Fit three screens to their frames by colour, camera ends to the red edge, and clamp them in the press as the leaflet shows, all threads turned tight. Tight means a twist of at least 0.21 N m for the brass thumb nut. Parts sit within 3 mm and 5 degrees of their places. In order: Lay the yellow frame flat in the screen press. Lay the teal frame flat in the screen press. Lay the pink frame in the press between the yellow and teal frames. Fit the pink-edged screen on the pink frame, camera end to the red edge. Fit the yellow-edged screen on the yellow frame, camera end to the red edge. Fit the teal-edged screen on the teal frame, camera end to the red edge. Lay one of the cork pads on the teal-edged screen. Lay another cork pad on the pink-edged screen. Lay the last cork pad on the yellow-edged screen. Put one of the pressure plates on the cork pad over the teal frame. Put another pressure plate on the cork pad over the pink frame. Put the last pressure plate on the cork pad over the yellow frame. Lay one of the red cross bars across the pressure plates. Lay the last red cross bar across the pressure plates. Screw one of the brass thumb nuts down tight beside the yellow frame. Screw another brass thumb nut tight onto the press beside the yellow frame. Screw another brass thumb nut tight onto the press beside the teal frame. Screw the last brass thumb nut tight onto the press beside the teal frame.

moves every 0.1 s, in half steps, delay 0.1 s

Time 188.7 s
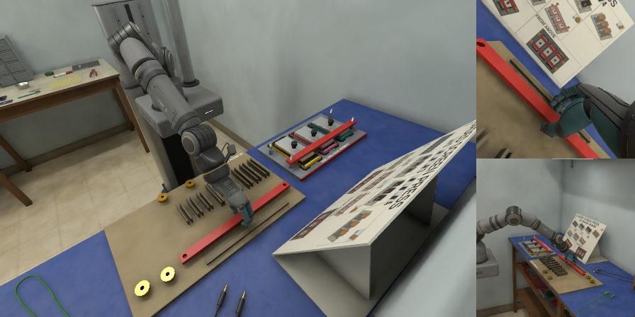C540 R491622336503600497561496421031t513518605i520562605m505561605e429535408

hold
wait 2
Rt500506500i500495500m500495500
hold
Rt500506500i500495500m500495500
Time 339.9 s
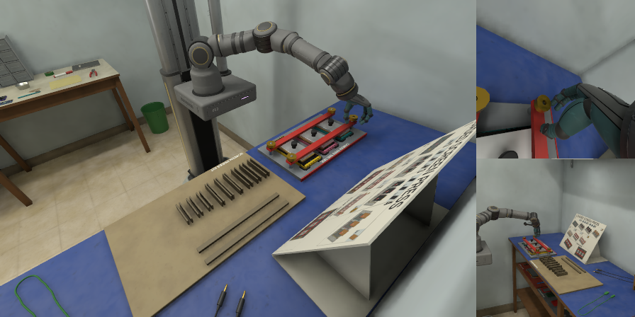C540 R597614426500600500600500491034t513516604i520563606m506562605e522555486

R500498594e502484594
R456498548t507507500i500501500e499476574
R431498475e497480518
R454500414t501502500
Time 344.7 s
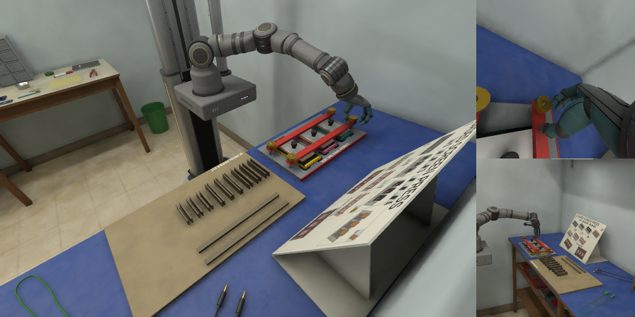C540 R597615426500600500600500491034t513516605i520563605m505562605e522556486

R498498594e504484592
R454498548t507507500
R433500475t505507500
R454500414t501502500
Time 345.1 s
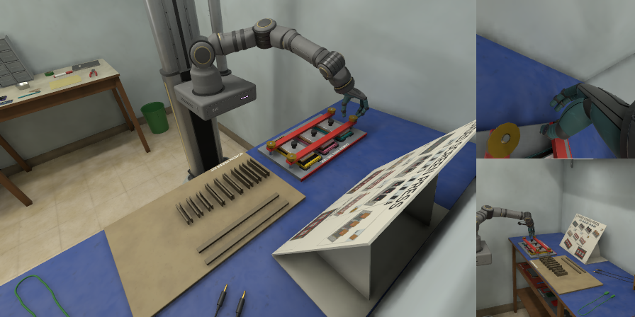C540 R593614435501600499600499491034t513516605i520562605m505563605e523553497

R500500404
R540500448t500499500m498490499
R561500517
R542498584m500499500e506502554
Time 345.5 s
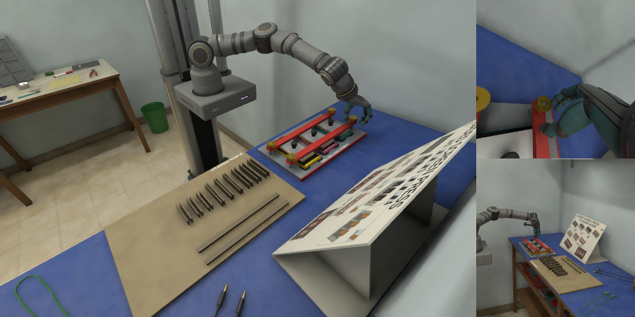C540 R597614426500600500600500491034t513516605i520563605m505562605e522556486

R498500594e502486596
R454498548t507507500
R431500475
R454498414
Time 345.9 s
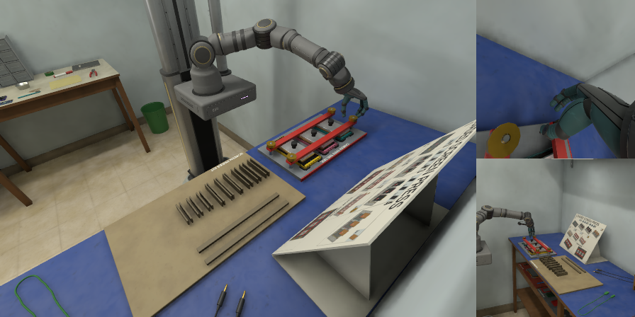C540 R593614435501600499600499491035t513516605i520562605m505563606e523553497

R500500404
R540502448m498490498
R559502511
R534498549m500499500
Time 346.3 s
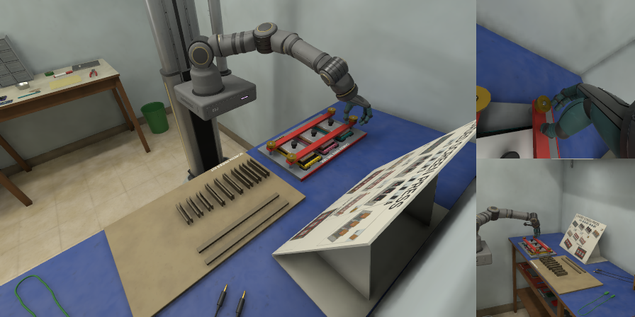C540 R597615426500600500600500491034t513516604i520563605m505562605e522556486

R490498534e504494544
R473498519
Rt505505500
R492498500t502502500
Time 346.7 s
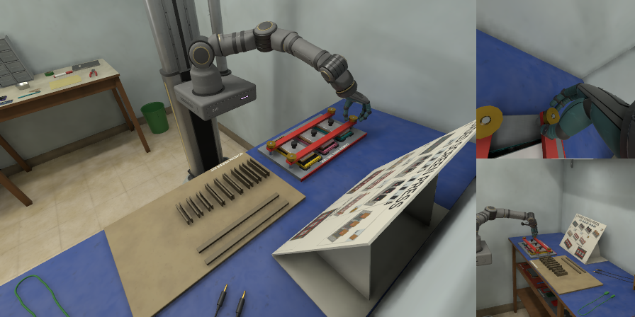C540 R595615430500600500600500491034t513516604i520562605m505563606e523555492

Rt500501500
Rt499500500
R498500498
R496500490
R497500484
R514500491
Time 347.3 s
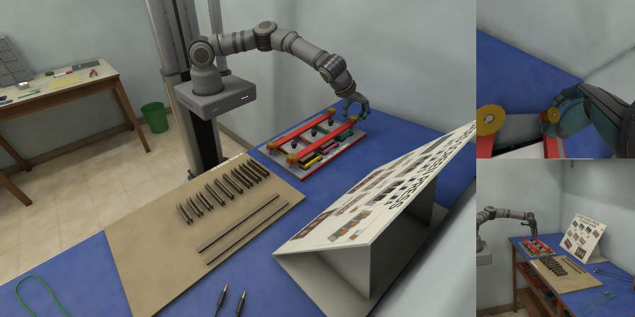C540 R595615430500600500600500491033t512517604i520562605m505563606e523555491

R530500509
R522500545
R499498568
R462498536t504507500
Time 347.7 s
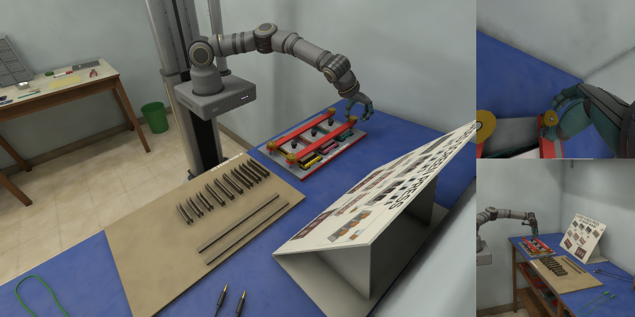C540 R598615432500600500600500491039t510511605i520562605m505563606e523555494

R437498473
R456498414t501501500e500504446
R500500404e498524410
R540502448m498490498e501534428
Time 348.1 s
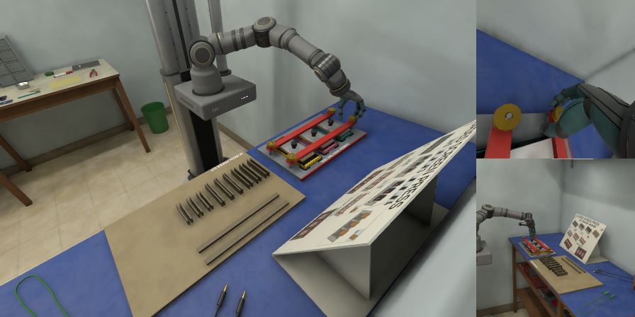C540 R592615430501600500600499492039t513517605i522567606m507570607e523554490

R561500517e501524480
R542498584m500499500e506502554
R498498594
R454498548
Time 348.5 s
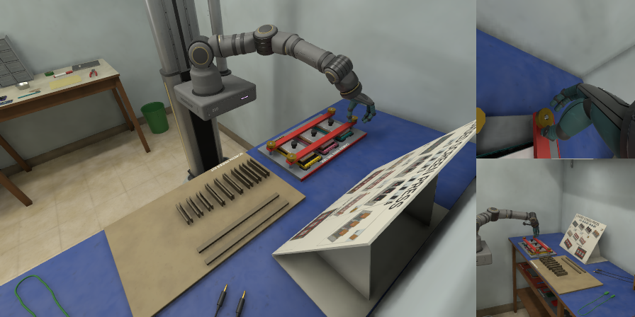C540 R598615431500600500600500491041t506509604i520562605m506562605e523556493

R433500475t505507500
R454500416t501502500
R500500404
R540500448m498490498
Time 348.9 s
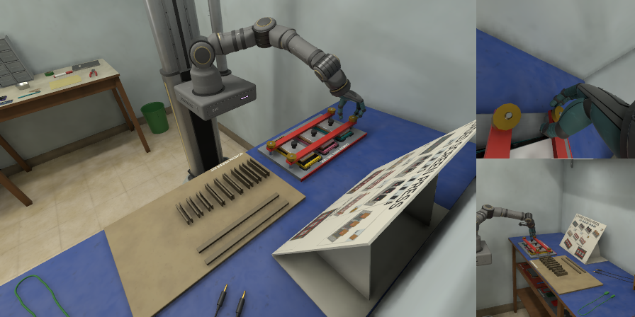C540 R592615430501600500600499492039t513517605i522567606m507570607e523554490

R561500519m499495499
R542498584m499499500e506504556
R502500594e504486590
R478498545m500501500e503488558
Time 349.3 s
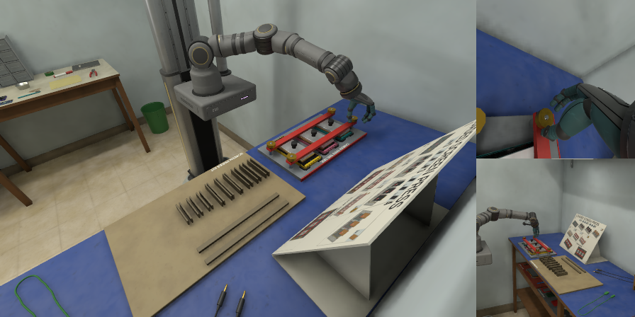C540 R598615431500600499600500491041t505509604i520562605m505562605e523555493

R473500477t506506500
R480498447t502502500
hold
Rt499500500
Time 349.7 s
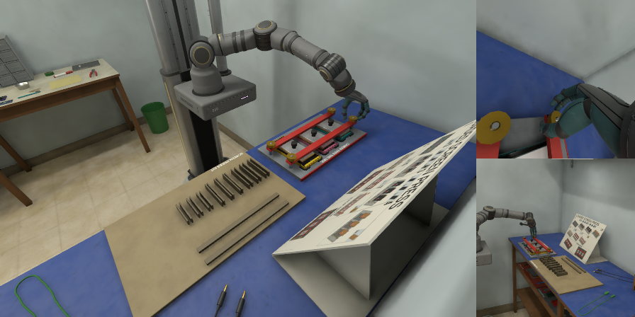C540 R595615431500600500600500491034t513516605i520562605m505563605e523555492

hold
hold
Rt500503500i500497500m500497500
R498498498502500500500t500505500i500495500m500495500
R498498498502502500500t500505500i500495500m500495500
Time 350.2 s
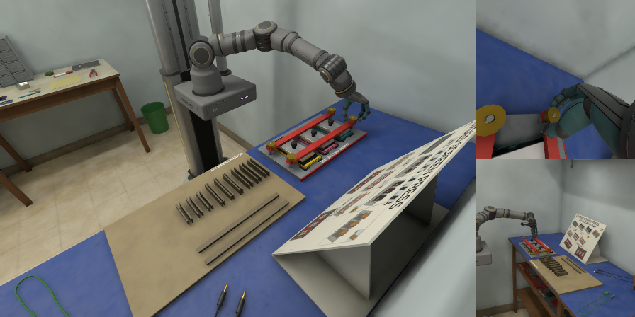C540 R595615430500600500600500491030t513518605i520560605m505560605e523555492

Rt500505500i500495500m500495500
Rt500501500i500495500m500500499
R498500498500502500500i500499500m500499500
R498500498500506500500t501510497i499496499m500494498
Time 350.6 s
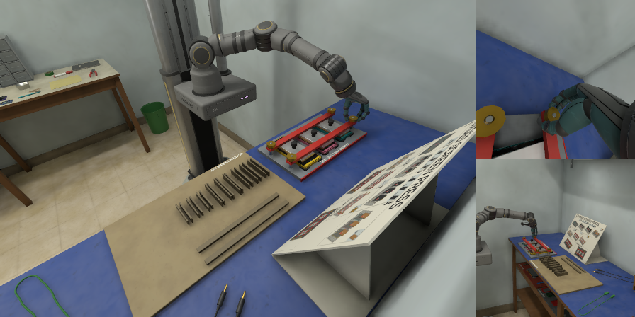C540 R595615430500600500599500490026t513520605i520557606m505559605e523555492

R498500498500510500500t502520494i499492497m500490497
R498498498500518500500i499491497
R498498498500524500500t501518495m499490497
R498498498500532500500
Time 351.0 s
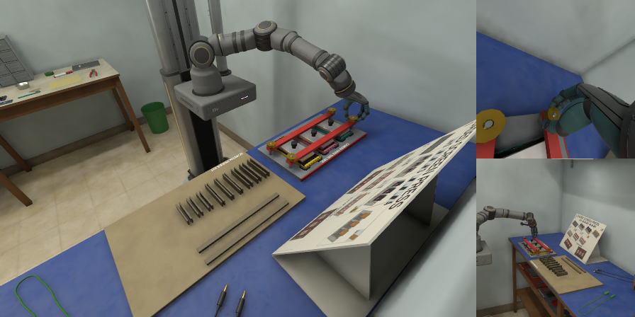C540 R595615430500600501598500481021t513523604i521555605m506558605e523555494

R498498498500540500500t501517495
R498498498500544500500t502519494i498491498m500489496
R500498498500546500500t504521492i498490497m500487495
R498498496500546500500t505524491i498489496m500486494
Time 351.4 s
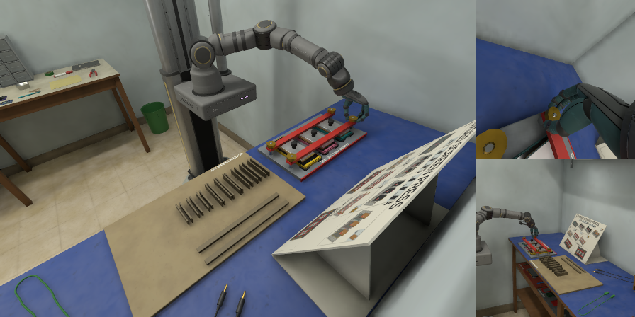C540 R595615431500600501590500457021t510523604i521555605m506558605e523555500

R498498496500548500500
R498498496498548500500t506523491
R496498496498546500500i497490497
R496498496500542500500e499528518
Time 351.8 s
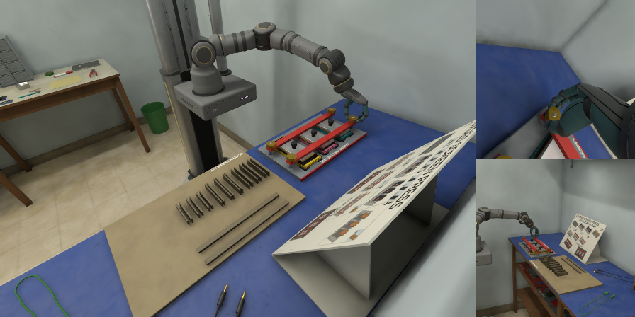C540 R595615431500600500575500434020t510524604i521554604m506558605e523558504

R496498496500528500500
R496498496500516502500t508523492m498485494
hold
hold
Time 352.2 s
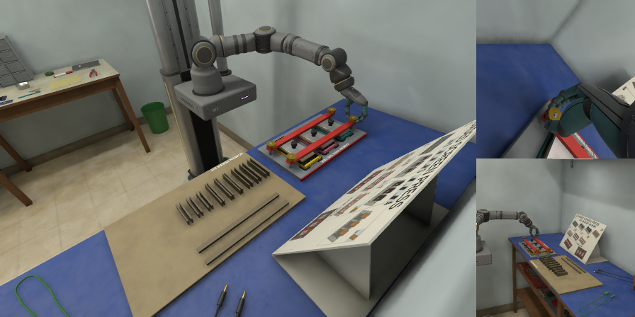C540 R596615431500600500566500425019t510524604i520554605m506559605e523561505

hold
R498498498500500500500
Rt509523491
hold
hold
R498498498500500500500
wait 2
R498498498
